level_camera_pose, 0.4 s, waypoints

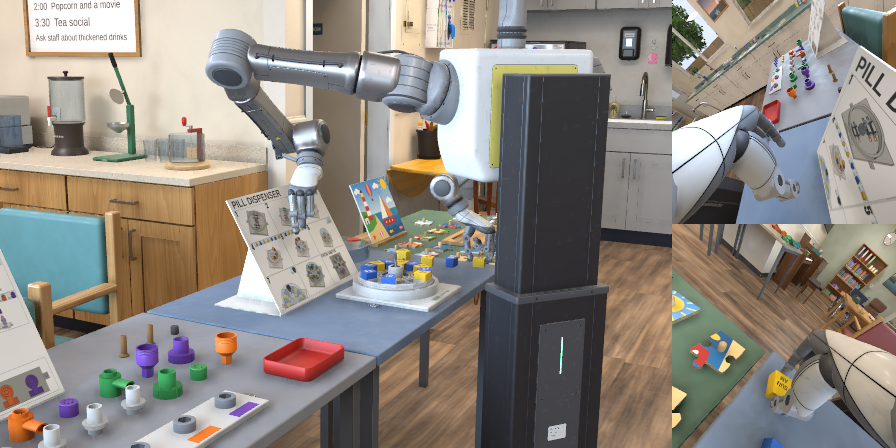R 424 572 2383, 0 100 0, 94 0 -34, 19, tips 14 25 134, 17 73 135, 7 47 79, -11 43 71. L -87 397 1971, 0 100 -1, 13 0 99, 35, tips 13 -15 134, 16 -86 135, 7 -47 80, -11 -43 71. Base. Camera 600, 0 20 98, 100 0 0
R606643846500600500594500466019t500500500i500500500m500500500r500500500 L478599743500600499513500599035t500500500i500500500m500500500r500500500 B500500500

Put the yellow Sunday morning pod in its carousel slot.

R606642846500600500594500466003t501512497i501489497m500500494r500500495 Lm500499499
